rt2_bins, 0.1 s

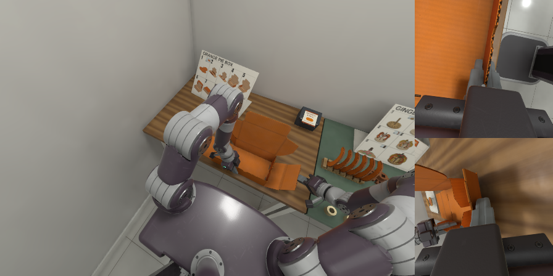R 437 -213 87, 40 63 -66, 0 -72 -69, 0. L 344 57 31, 2 -45 -89, -100 -2 -1, 7. Base. Camera 3 33 836, 46 27 -84, 50 -87 0

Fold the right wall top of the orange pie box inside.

0 126 137 133 122 126 127 217 128 128 128 129 127 128 255 128 128 128
